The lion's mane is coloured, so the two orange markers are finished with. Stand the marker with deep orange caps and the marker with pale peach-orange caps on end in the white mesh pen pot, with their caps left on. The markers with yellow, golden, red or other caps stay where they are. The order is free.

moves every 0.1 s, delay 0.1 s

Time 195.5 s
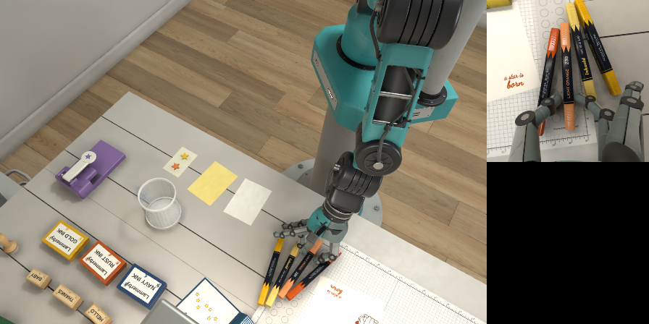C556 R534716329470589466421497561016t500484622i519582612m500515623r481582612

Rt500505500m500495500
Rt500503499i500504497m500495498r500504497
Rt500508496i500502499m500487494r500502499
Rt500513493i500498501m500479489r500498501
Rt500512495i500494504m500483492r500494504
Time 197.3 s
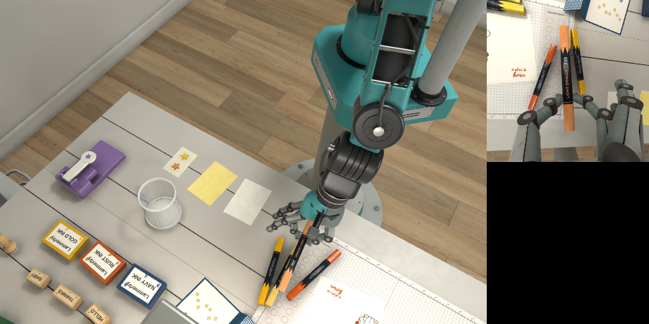C556 R528695331472594479410481539011t500487621i519569620m500512623r481569620

R477473507514486503500
R475475507513486503500
R473477508513486503500
R473479508513486504500
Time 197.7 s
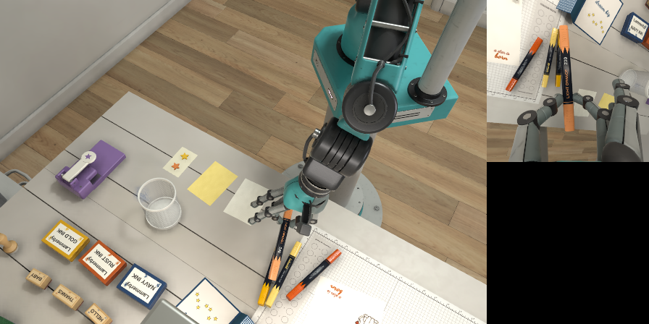C556 R518683334470595492405471514011t500487621i519567622m500512623r481567622

R471479508514486504500
R470481509514486504500
R470483509513486503500
R470484509513486503500
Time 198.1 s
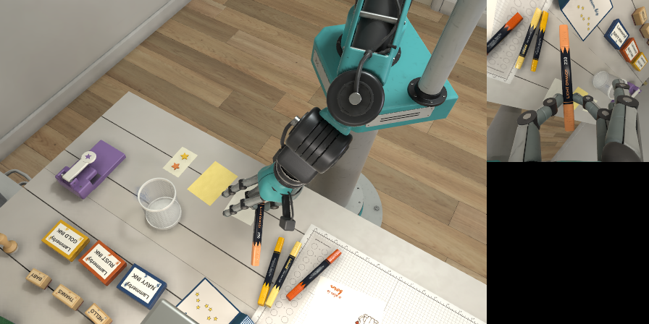C556 R505674338465594504407466488011t500487621i519567622m500512623r481567622

R469485509513486504500
R468486509514486504500
R468487510514486504500
R468489510513486504500t500506498m500490496
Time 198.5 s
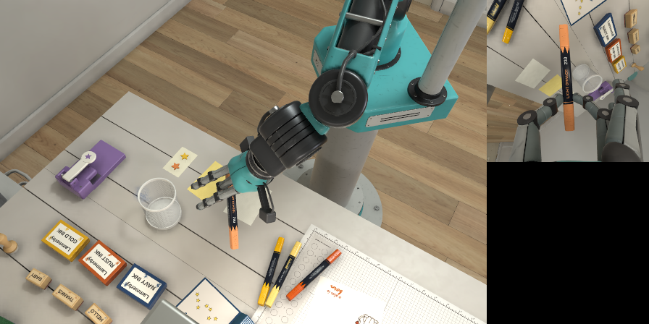C556 R491668342459590514414466462011t500487621i519567622m500512623r481567622

R467490510513486504500t500505498m500491496
R466491510513486504500
R467491510513486504500
R467493510514486504500m500491497
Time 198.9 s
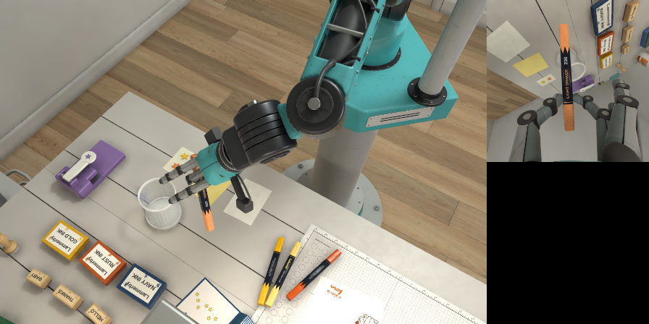C556 R477663347450584522426472439011t500486621i519567622m500512623r481567622

R466495511514486503500
R466497511513486503500
R466498511513486504500
R466500511513485504500
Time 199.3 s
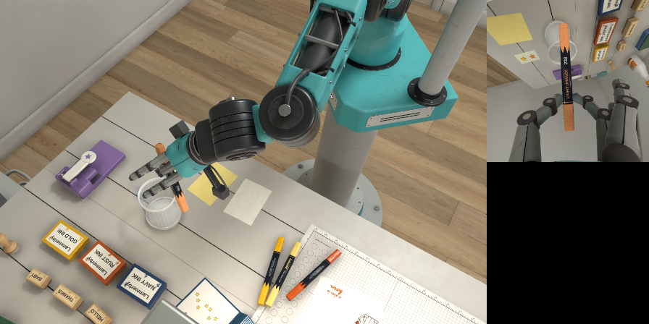C556 R462660352441577526442483421011t500486621i519567622m500512623r481567622

R467503511513486504500
R470506509511488503500
R475507507509490502500
R486505505505494502500
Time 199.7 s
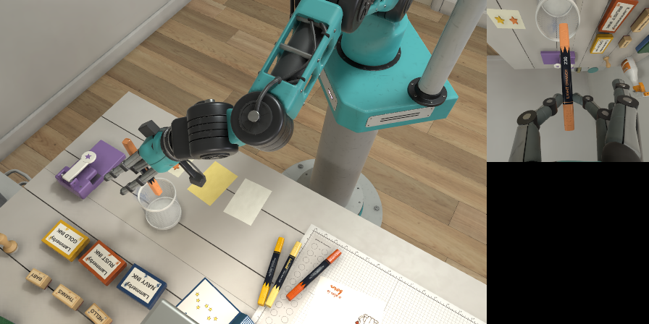C556 R448661356432568527460496409011t500486621i519567622m500512623r481567622

hold
hold
hold
R500510500
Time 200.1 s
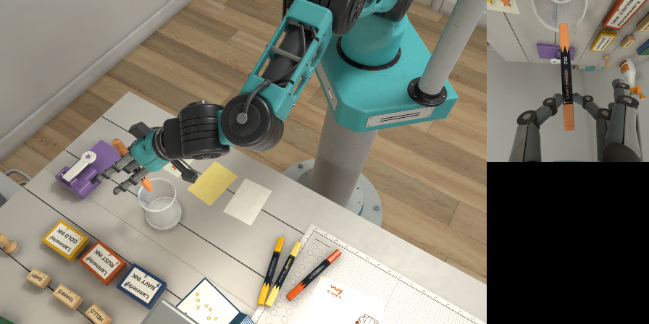C556 R444663357429566527465500407011t500486621i519567622m500512623r481567622

R501521501
R503530502
R504534501
R504536500
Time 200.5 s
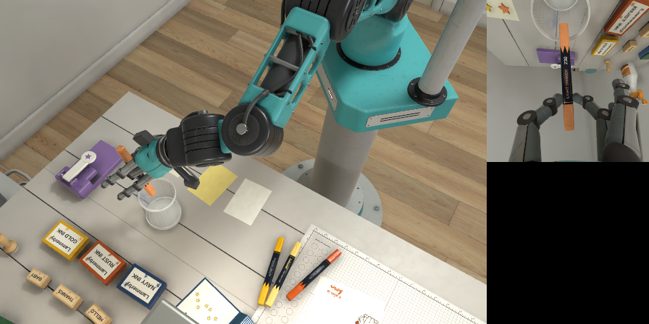C556 R445670358429566527464500407011t500486621i519567622m500512623r481567622

R504535499
R504530499
R504524499
R503517499
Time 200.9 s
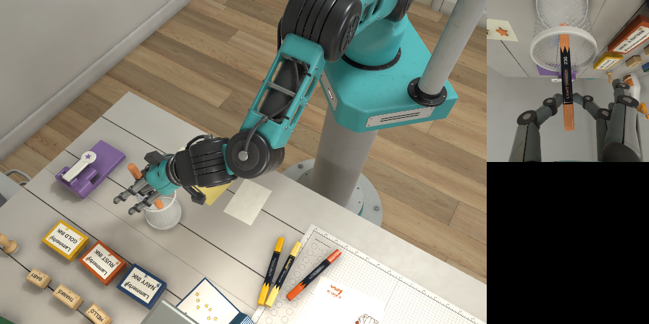C556 R446685358429566527464500407011t500486621i519567622m500512623r481567622

R502511500
R501506500
hold
hold
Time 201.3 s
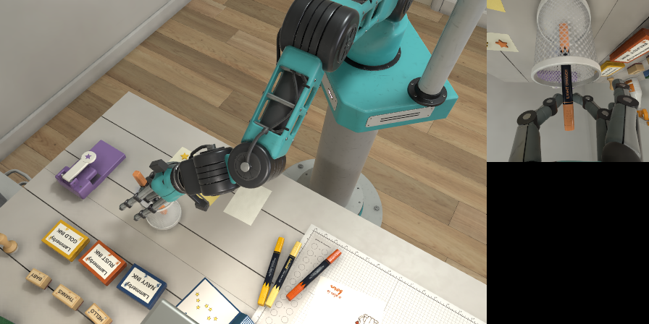C556 R447690357429566527464500407011t500486621i519567622m500512623r481567622

hold
Rt500503499m500495498
Rt500501500m500499500
Rt500499500m500501500
Rt500499500
Rt500498500m500501500
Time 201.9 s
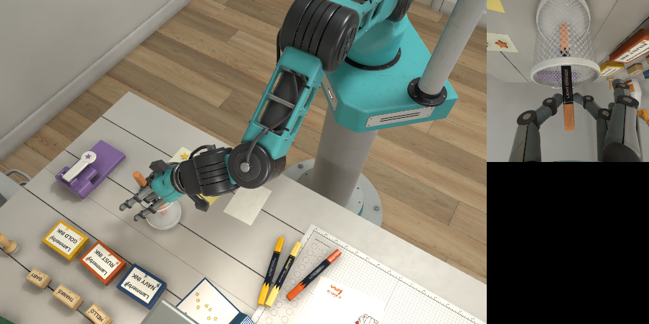C556 R447690357429566526464499407013t500486621i519567622m500513623r481567622

hold
Rt500498500m500502500
hold
Ri500509495m500502500r500509495
